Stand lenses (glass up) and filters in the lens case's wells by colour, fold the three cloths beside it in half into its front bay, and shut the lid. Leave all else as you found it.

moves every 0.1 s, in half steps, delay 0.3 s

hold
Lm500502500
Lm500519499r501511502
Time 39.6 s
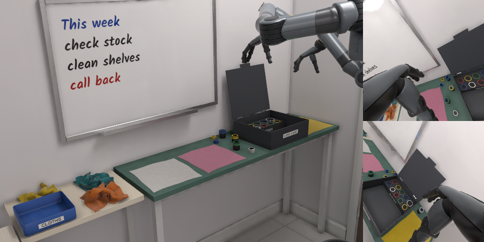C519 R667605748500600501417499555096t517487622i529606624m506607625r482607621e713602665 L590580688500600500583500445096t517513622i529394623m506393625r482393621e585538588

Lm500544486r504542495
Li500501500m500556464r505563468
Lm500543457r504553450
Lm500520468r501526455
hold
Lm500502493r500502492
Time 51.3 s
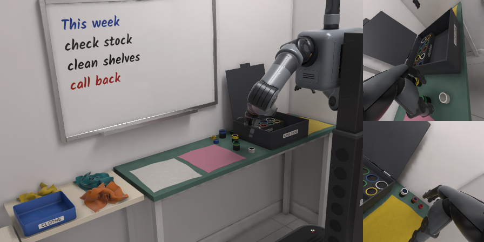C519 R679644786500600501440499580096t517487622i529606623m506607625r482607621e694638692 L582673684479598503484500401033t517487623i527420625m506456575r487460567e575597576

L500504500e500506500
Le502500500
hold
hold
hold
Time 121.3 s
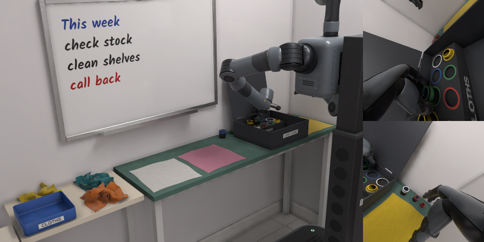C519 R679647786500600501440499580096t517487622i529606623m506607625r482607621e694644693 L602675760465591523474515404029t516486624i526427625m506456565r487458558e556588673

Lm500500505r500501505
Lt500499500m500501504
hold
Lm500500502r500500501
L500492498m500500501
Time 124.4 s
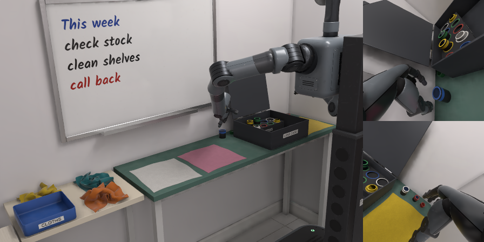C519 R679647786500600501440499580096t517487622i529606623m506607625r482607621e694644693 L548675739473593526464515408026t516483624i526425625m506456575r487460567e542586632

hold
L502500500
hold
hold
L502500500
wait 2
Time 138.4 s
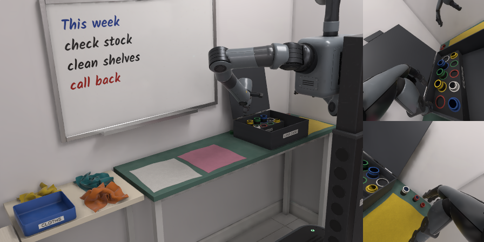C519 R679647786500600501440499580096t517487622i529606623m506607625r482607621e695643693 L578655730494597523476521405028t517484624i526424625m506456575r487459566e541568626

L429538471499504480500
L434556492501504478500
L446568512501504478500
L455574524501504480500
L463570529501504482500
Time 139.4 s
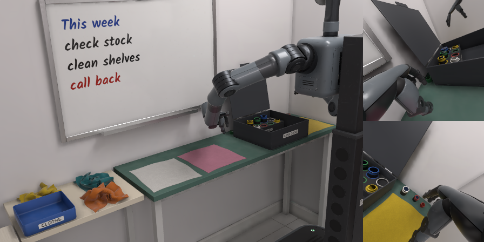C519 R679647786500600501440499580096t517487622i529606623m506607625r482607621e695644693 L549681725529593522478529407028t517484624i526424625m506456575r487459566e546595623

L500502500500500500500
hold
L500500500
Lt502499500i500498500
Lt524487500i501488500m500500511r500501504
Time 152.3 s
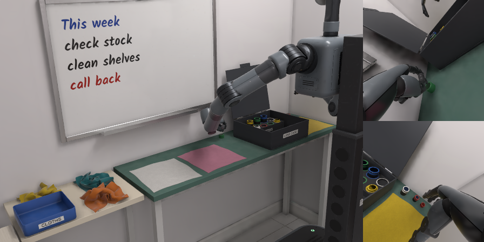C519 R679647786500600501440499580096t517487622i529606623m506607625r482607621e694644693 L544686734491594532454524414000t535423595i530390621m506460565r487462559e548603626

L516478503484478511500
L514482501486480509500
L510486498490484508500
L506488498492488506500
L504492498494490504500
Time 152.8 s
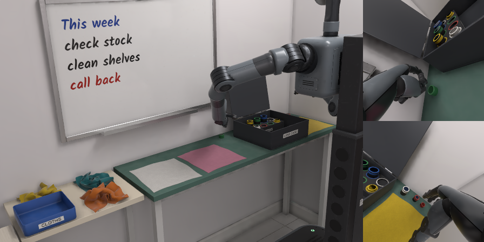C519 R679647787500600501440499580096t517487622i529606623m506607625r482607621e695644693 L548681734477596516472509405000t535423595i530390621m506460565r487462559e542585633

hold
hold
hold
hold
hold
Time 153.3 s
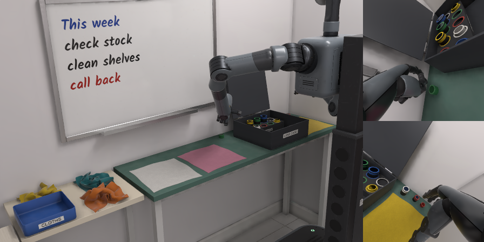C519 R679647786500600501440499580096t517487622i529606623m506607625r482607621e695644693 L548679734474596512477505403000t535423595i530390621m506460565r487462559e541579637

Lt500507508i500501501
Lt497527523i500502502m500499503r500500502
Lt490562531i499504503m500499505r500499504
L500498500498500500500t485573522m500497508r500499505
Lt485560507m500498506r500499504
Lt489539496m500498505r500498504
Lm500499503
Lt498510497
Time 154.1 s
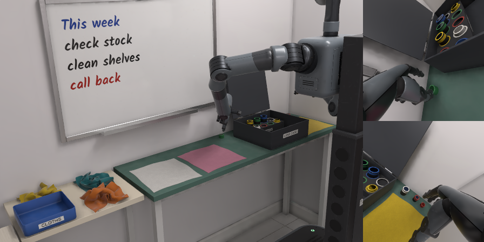C519 R679647786500600501440499580096t517487622i529606623m506607625r482607621e694644693 L548679734474596511477505403052t522493626i529394623m506457572r487461564e541578638

hold
hold
hold
hold
hold
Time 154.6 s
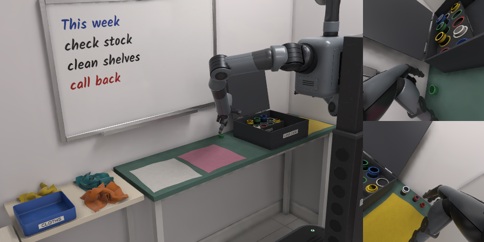C519 R679647786500600501440499580096t517487622i529606623m506607625r482607621e694644693 L548679734474596511477505403071t517513622i529394623m506456575r487460566e541578638

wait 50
Lt499491502i499507502
L500502504t500485502i499513502
L500506508t500482501i499516501
L502506510t500487500i499512500
L500506510t500488500i499510500
L498504510t500491500i499512500
L500506510t500491500i499512500
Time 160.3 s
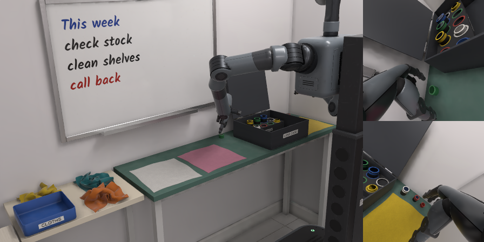C519 R679647786500600501440499580096t517487622i529606623m506607625r482607621e694644693 L548680735474596511477505403044t517494623i527411625m506456575r487460566e541579639

L502506510502500500500t500493500i500502500
L500506510t500501500i500501500
L498504510t500499500i500502500
L500504510t500501500
L500506510t500493500i499509499m500500498r500500498
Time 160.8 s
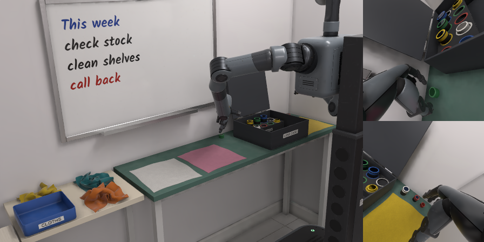C519 R679647786500600501440499580096t517487622i529606623m506607625r482607621e694644693 L548682738474596511477505403030t517485623i526421625m506456575r487460566e542581641

L500506508t500499500i500501500m500499500r500500501
L500506508t500499500m500500501r500500501
L500508506m500500501r500500501
L500512504
L502512502
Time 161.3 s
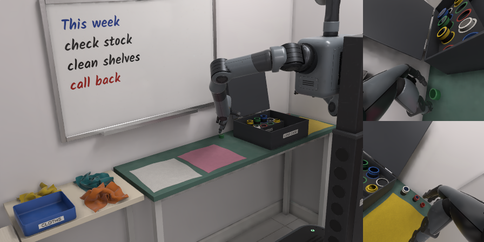C519 R679647786500600501440499580096t517487622i529606623m506607625r482607621e694644693 L548683740474596511477505403026t517483623i526426625m506456575r487460567e543583643

L500510502
L500510504
L500510504
L500512502
L500512500
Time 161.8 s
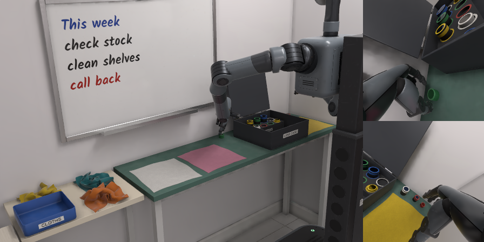C519 R679647786500600501440499580096t517487622i529606623m506607625r482607621e694644693 L548687741474596511477505403027t517483623i526424625m506456575r487460567e543586644

L500510500
L500510500
L500512500
L500512500
L500508500
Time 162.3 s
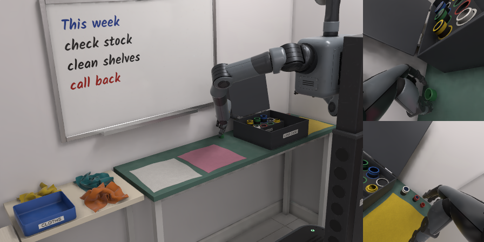C519 R679647786500600501440499580096t517487622i529606623m506607625r482607621e694644693 L548690741474596511477505403027t517483623i526424625m506456575r487460567e544589645

hold
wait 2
Lt500495500i500505500
hold
Lt500495500i500506500
Lt500496500i500506500
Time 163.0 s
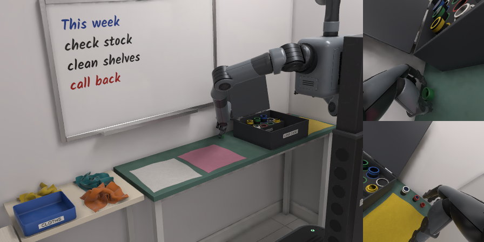C519 R679647786500600501440499580096t517487622i529606623m506607625r482607621e694644693 L548691742474596511477505403026t517483623i526425625m506456575r487460567e545591645

Lt500496500i500506500
Lt500496500i500506500
Lt500496500i500506500
Lt500497499i499504498
Lt501493498i500508497m500500497r500500497
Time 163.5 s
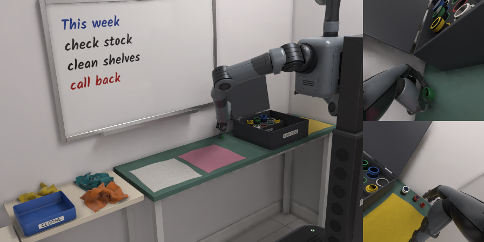C519 R679647786500600501440499580096t517487622i529606623m506607625r482607621e694644693 L548691742474596511477505403016t517477624i525433625m506456575r487460567e545591645

Lt501488497i499511496
Lm500500497r500500497
Lt502488498i499511497m500500497r500500497
Lm500500497r500500497
Lm500500497r500500497
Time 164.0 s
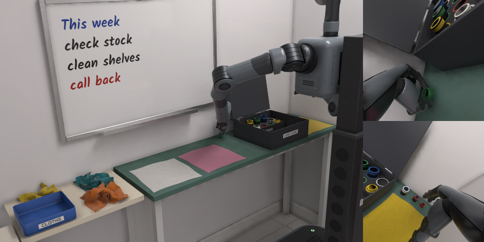C519 R679647786500600501440499580096t517487622i529606623m506607625r482607621e694644693 L547691742474596511477505403014t516476623i525435625m506456572r487460564e545591645

hold
L500496498m500500497r500500497
L500484496
L500468494
L502454492t503489498m500500497r500499498
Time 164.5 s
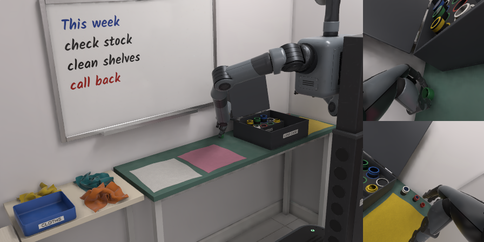C519 R679647786500600501440499580096t517487622i529606623m506607625r482607621e694644693 L547690741474596511477505403013t516475623i525435625m506456567r487460559e545591644

L502440490e486434495
L503424486
L505414482m500499499r500498499
L511414474
L523424465
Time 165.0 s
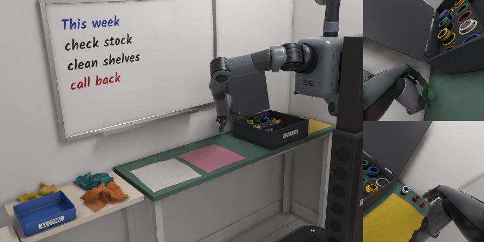C519 R679647786500600501440499580096t517487622i529606623m506607625r482607621e694644693 L548677739474596512477506403013t516475623i525435625m506456564r487459557e541577642

L540440455
L554460448
L566480448
L575494461e500490490
L583498483
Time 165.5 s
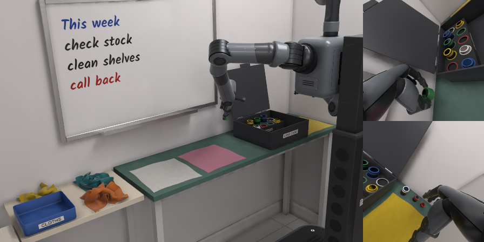C519 R679647786500600501440499580096t517487622i529606623m506607625r482607621e694644693 L558658727474596512477506403014t516475623i525435625m506455564r486457556e541560633

L586500507
L585502529
L580500543498500500500
L578500547e515514589
L576500549e521514589
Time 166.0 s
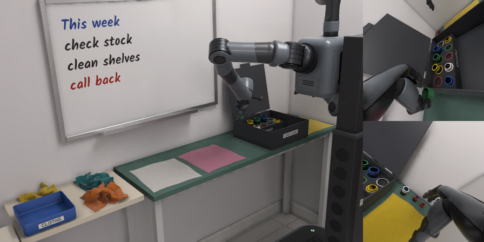C519 R679647786500600501440499580096t517487622i529606623m506607625r482607621e695644693 L578658727474596512477506403014t516475623i525435625m506455564r486457556e541561639

L576502549e525512587
L576500549e529516581
L576500549e533518577
L576502549e539516577
L576502551e545520576
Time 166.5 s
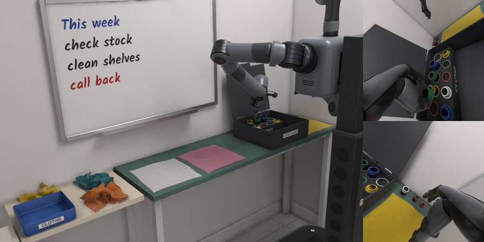C519 R679647786500600501440499580096t517487622i529606623m506607625r482607621e694644693 L599658740474596511477505403014t516475623i525435625m506455564r486457556e547565662

L572512549e548522566
L566528544e550534560
L553542538e544544546
L525554523t504489498e527546523
L504552508e514542507
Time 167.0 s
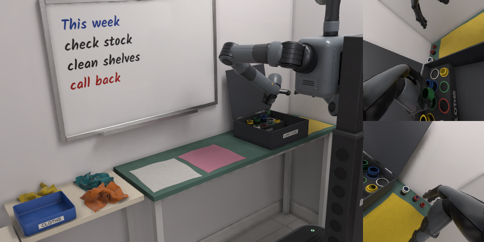C519 R679647786500600501440499580096t517487622i529606623m506607625r482607621e695643693 L620663754474596511477505403014t516475623i525435625m506455564r486457556e559571681

L496544502e506534498
L498528500e504522498
L500514500e502508500
Le500502500
hold
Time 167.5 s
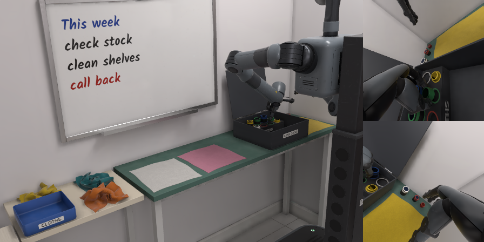C519 R679647786500600501440499580096t517487622i529606623m506607625r482607621e695644693 L621674757474596511477505403014t518476624i525435625m506455564r486457556e564581685

hold
L498502500
L498506502
L498508502
L498510504t501488497
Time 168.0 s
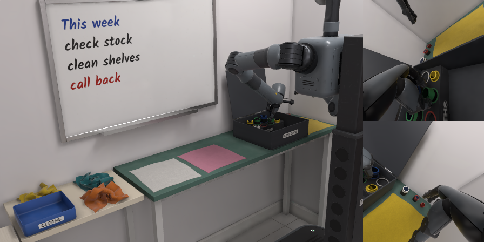C519 R679647786500600501440499580096t517487622i529606623m506607625r482607621e694644693 L621674757474596511477505403014t518476624i525435625m506455564r486457556e564581685

L498510504
L500506502
L500504500
L500504500
L500504500
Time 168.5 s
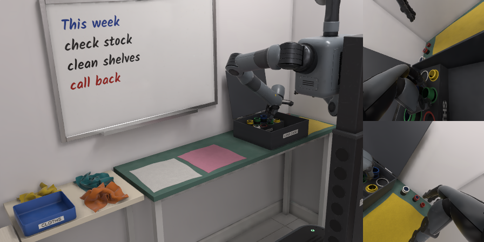C519 R679647786500600501440499580096t517487622i529606623m506607625r482607621e694644693 L621677758474596511477505403014t516475623i525435625m506455564r486457556e565583685

L500504500
L500504500
L500504500
L500504498
L500504498
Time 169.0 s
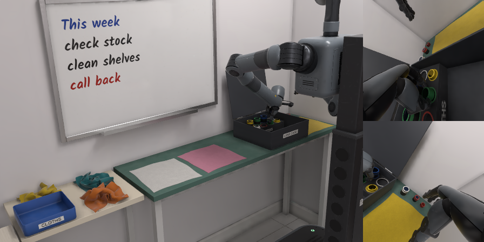C519 R679647786500600501440499580096t517487622i529606623m506607625r482607621e695644693 L621678758474596511477505403014t516475623i525435625m506455564r486457556e565584685

L500504500
L500502500
hold
hold
Lt502493499i499507498
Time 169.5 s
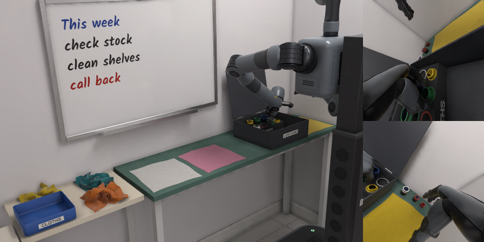C519 R679647786500600501440499580096t517487622i529606623m506607625r482607621e695644693 L621679758474596511477505403014t516475623i525435625m506455564r486457556e565585685

Lt500499500i500501500
Lt500501500i500499500
Lt500501500i500498500
Lt500502500i500498500
Lt500502500i500498500
Lt500503500i500498500
Lt500501500i500497500m500501503r500501503
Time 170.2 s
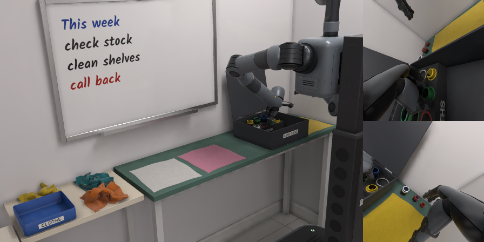C519 R679647786500600501440499580096t517487622i529606623m506607625r482607621e695644693 L621679758474596511477505403017t516477624i525433625m506455564r486457556e565585685

Lm500500506r500502506
Lt501500500m500500506r500502507
Lm500500506r500502507
Lm500500505
Lm500501504r500500503
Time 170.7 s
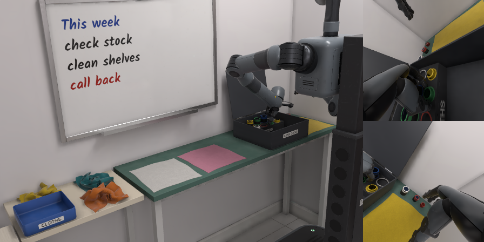C519 R679647786500600501440499580096t517487622i529606623m506607625r482607621e695644693 L621679758474596511477505403020t516479624i526429625m506456569r487459561e565585685

Lm500500503
Lr500500501
Lm500500501e496508494
Le491542476
L502498500e486566457
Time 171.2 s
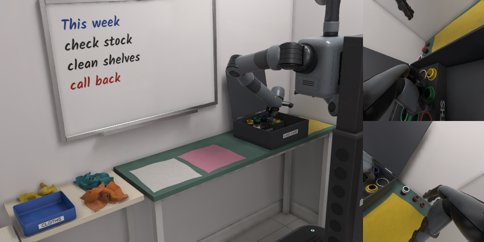C519 R679647786500600501440499580096t517487622i529606623m506607625r482607621e695644693 L621679758474596511477505403020t517479624i526429625m506456574r487460566e565585685

L500498502e490576450
L500498502502500500500e498578448
Le506578446
Le514578446
L498500502502500500500e524578447
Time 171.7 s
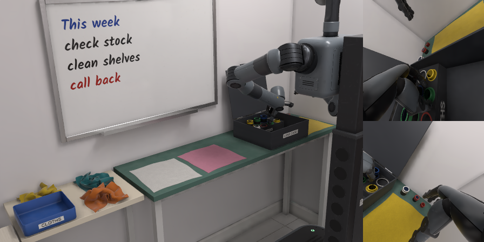C519 R679647786500600501440499580096t517487622i529606623m506607625r482607621e694644693 L621679758474596511477505403020t517479624i526429625m506456575r487460567e563601675

Le532574447
L500498500e542570449
L502498500e550568452
Le556566454
L498500502e564560456
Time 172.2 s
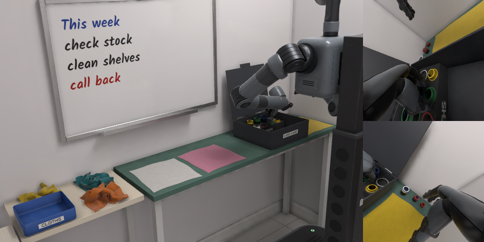C519 R679647786500600501440499580096t517487622i529606623m506607625r482607621e695644693 L621679758474596511477505403020t517479624i526429625m506456575r487460567e570621661

L498498502e572554459
L498496500502498500500e571546465
L500488498e545526480
L500474498e514506495
L502458498
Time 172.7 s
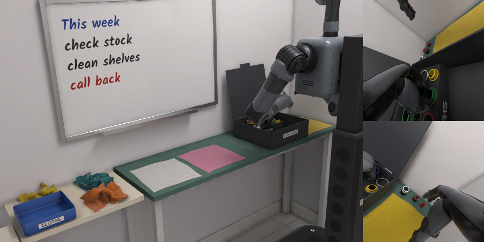C519 R679647786500600501440499580096t517487622i529606623m506607625r482607621e694644693 L621679758475596511477505403020t517479624i526429625m506456575r487460567e587636649

L500446496
L490432488
L481428475498498500500
L463442459498494498500
L448464444498492496500
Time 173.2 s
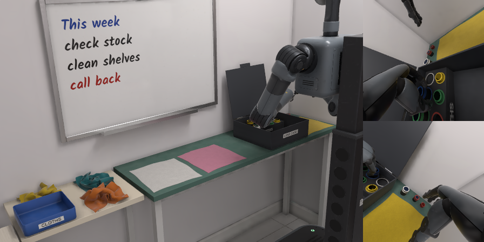C519 R679647787500600501440499580096t517487622i529606623m506607625r482607621e694644693 L620664756474596511478506403020t517479624i526429625m506456575r487460567e588636649

L436482438498490496500
L434492438498490498500
L436496438498490498500
L436498438498490496500
L436500438496490496500
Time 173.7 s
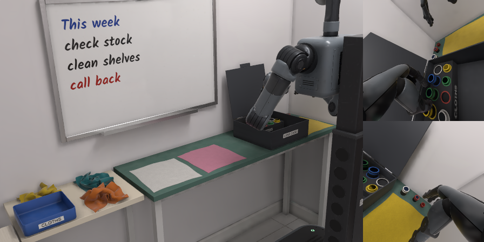C519 R679647786500600501440499580096t517487622i529606623m506607625r482607621e695644693 L607657742476597509485505401020t517479624i526429625m506456575r487460567e581636635

L436500436496490496500
L436498436498490496500
L436498438498490498500
L434498438498490498500
L434498438498492496500
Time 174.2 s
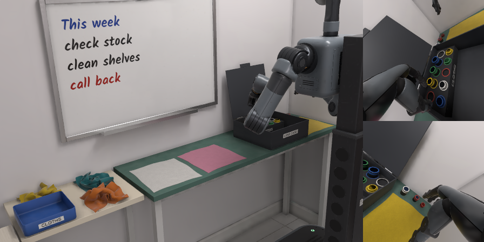C519 R679647786500600501440499580096t517487622i529606623m506607625r482607621e695644693 L590657725480598505494504400020t517479624i526429625m506456575r487460567e577632614

L436498438498492496500e505470430
L436498438498490498500
L436500436498490498500
L436500438498490496500
L434500438498488496500
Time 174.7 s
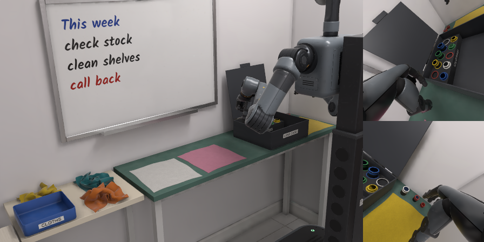C519 R679647786500600501440499580096t517487622i529606623m506607625r482607621e694644693 L572656707483598503502503400020t517479624i526429625m506456575r487460567e576623594

L432502439498488496500
L430504439498488496500
L430506441498486494500
L430508443500484494500
L428510443500484494500
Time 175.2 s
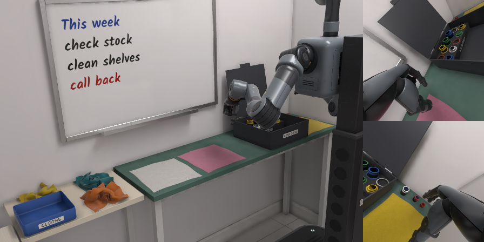C519 R679647786500600501440499580096t517487622i529606623m506607625r482607621e694644693 L554656691487599500513502401020t517479624i526429625m506456575r487460567e579612579

L428512445500482494500
L428512447502482494500
L428512445502482492500e510492488
L428512447502482492500
L438512454500484494500
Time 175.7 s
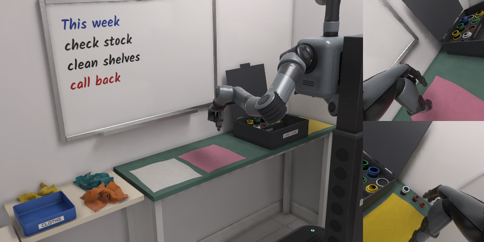C519 R679647786500600501440499580096t517487622i529606623m506607625r482607621e694644693 L535659676494600500528502404020t517479624i526429625m506456575r487460567e582605572

L447510462500488496500
L461506473500490496500
L473504481
L486502489500496500500
hold
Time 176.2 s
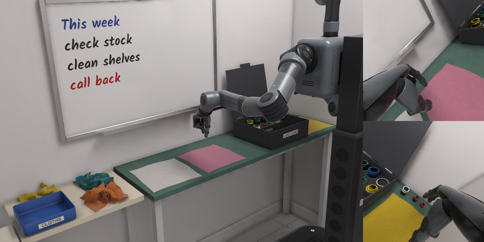C519 R679647786500600501440499580096t517487622i529606623m506607625r482607621e694644693 L520662664500600501540501409020t517479624i526429625m506456575r487460567e583604571

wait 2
L500500500
Rm500493500r500499500
Rm500467495r502480501
Rm500444474r504448488
Ri500499500m500447458r505437459
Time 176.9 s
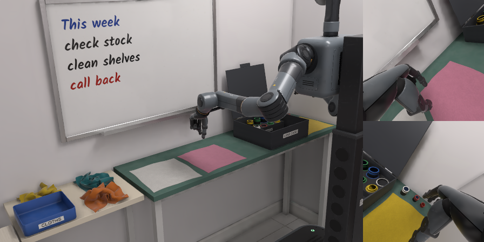C519 R679647786500600501440499580096t517487622i529606623m506607625r482607621e695644693 L518662663500600501542501409020t517479624i526429625m506456575r487460567e583604571

Rm500470460r503456448
Rm500490477r501483459
Rm500497491
Rm500499494r500500494
R500500502t500502501i499492502m500500496
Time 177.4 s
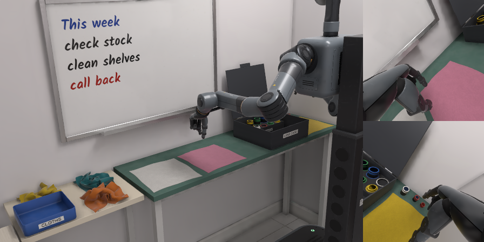C519 R679647786500600501440499580071t517487622i529605624m506545583r487540578e695644693 L518662663500600501542501409020t517479624i526429625m506456575r487460567e583604571

R498506508502500498500t500508502i499487502e510500502
R495514516t500511502i499484501e522502505
R493524528504498496500t500511501i499489500e532502509
R491532538506496496500t500512500i499490500e542502514
R486542548508496494500t500510500i499489500e553502520
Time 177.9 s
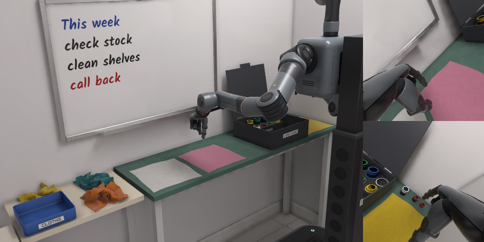C519 R679648788501600501440499580061t517492623i528595625m506544575r487540567e697644693 L518662663500600501542501409020t517479624i526429625m506456575r487460567e583604571

R484546553510496492500t500511500i499489500e559500526
R486544550510498494500t500511500i500496500e553498528
R488536542508498496500t500510500i500497500e543496526
R491526530506498496500t500505500i499491499m500500499r500500499e531494521
R493518522506498498500t500497500i500498500e521494515
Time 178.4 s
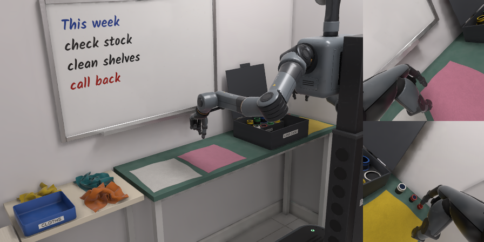C519 R676658800506600507437498578036t517509624i526578625m506544575r487540567e710644700 L518662663500600501542501409020t517479624i526429625m506456575r487460567e583604571

R496510512t500501500e512498506
R498504504502500500500
R500500500m500500501
hold
R500500500
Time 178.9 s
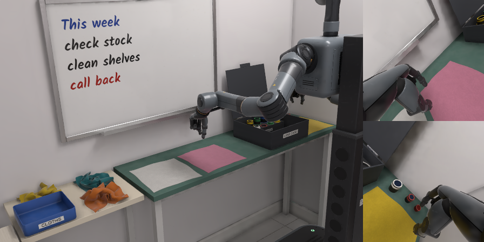C519 R674664806508599512436496577028t517515624i526575625m506544574r487540566e715643704 L518662663500600501542501409020t517479624i526429625m506456575r487460567e583604571

R498506508500500498500e506498506
R495514518502500498500e513496516
R493524528504498496500e519492523
R489532536506498496500e509494526
R486540546506498494500
